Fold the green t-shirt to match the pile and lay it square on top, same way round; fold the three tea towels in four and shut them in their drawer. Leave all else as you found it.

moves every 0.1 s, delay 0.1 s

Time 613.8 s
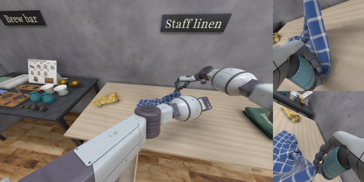C535 R597617425483598512421479558000t517555650i532566654m505568654e629554296 L596661386501600499562499422001t522449650i530429652m506426653e512584313 E509535

L500502499t504474488i500518493m500508497
L500503500t504473487i499520491m500506497
L500504500i498522491m500505498
Lt505481491i499517493
Lt506483492m501505499
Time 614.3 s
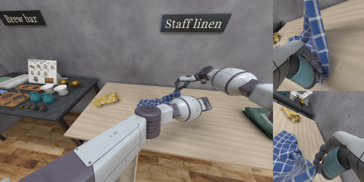C535 R597617425483598512421479558000t517555650i532566654m505568654e629554296 L597661386501600499562499422000t519440647i529432652m506433651e512585313 E509535

Lt506485493i500516493m501504499
Lt505483492i498517493m501505498
Lt505480490i497519492m500507497
Lt506479489
Lt506478489i499520491
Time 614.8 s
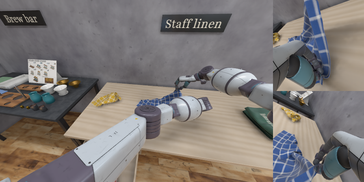C535 R597617425483598512421479558000t517555650i532566654m505568654e629554296 L597660386501600499562499422000t519440648i529432653m506433651e512585313 E509535

hold
Li501521490m501507497
hold
Lt506478489i497520491
Lm501507497
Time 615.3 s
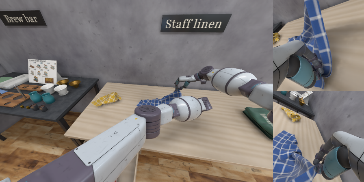C535 R597617425483598512421479558000t517555650i532566654m505568654e629554296 L596661386501600499562499422000t520439648i533434652m506434652e512585313 E509535

Li498520491
Lt504511505i503499501m500499502
L499504500t504508505i503501501m500501502
Lt503507505i501502501m500502501
Li500503501m500504501
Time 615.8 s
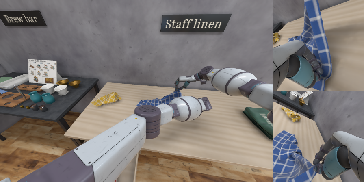C535 R597617425483598512421479558000t517555650i532566654m505568654e629554296 L597660386501600499562499422000t519443650i530433654m506433654e512585314 E509535

Lt502502502i500504500m500505500
Lt502501502i500506500m500506500
Lt503493498i499509497m500504498
Lt505478491i498519492m501509495
Lt507465482i498528487m502514492
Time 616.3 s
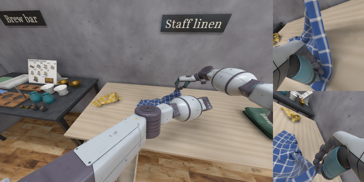C535 R597617425483598512421479558000t517555650i532566654m505568654e629554296 L597660386500600499562499422000t519444652i530434655m505436655e512584313 E509535

Lt508465481i499529486
hold
hold
hold
L501506501500500499500
L501506500
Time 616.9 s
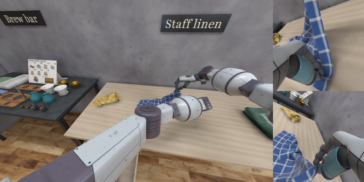C535 R597617425483598512421479558000t517555650i532566654m505568654e629554296 L596660386500600499562499422000t521443652i530435656m510436655e512584314 E509535

R501502497500501500500 L499505497500501499500i498528486
R502504493 L498504492499502500500
R503504488500502500500 L497504486499504500500
R502503484 L496503482500505499500
R503502481500502501500 L494503479499505499500
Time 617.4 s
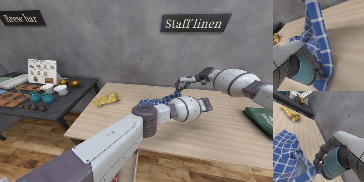C535 R597618421484598513422480560000t517555650i532566654m505568654e635553290 L596660381501600499559499419000t521443652i531435655m511435655e504587317 E509535

R503502479500502501500 L494503478499506500500
R504503478500502500500 L494503478499506500500
R503503478500502500500 L494503478499506500500
R503503478500502501500 L493503479499506500500
R502503478499502501500 L492503479499506500500
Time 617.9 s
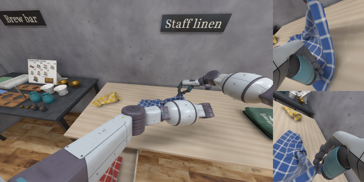C535 R599620410484598514425479563000t517555650i532566654m505568654e646552278 L593660370501600499550499413000t521443652i531435655m511435656e493592321 E509535

R503504479499502500500 L492503479498507500500
R502504479500502500500 L492503479498507500500
R502504478500502501500 L491503480499507500500
R502504478500502501500 L491503480499508500500
R503505478500502500500 L491503481499508500500
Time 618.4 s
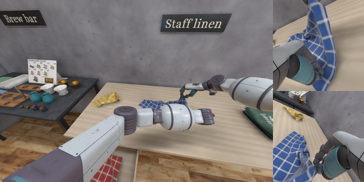C535 R600621398485598514428479566000t517555650i532566654m505568654e653550267 L588660360501600498538498408000t521443652i531435655m511435656e483596323 E509535

R499499509500499500500 L504500507500497500500
L507500515
hold
hold
hold
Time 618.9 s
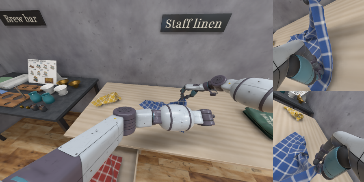C535 R600622399484598514427479565000t517555650i532566654m505568654e652550268 L589659360501600498539498408000t521443652i530435655m511435656e484596322 E509535

hold
hold
hold
hold
hold
